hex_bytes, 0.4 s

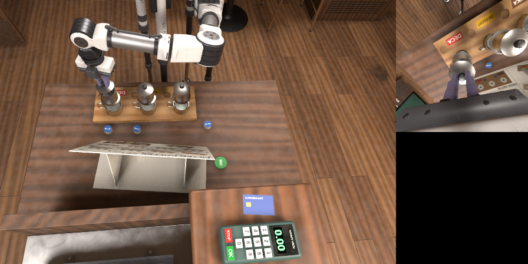R -283 769 569, -1 100 -1, 98 1 -19, 17. Base. Camera 973, 7 89 45, 100 -7 0

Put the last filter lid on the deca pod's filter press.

80280E8B4800800800E70800800800
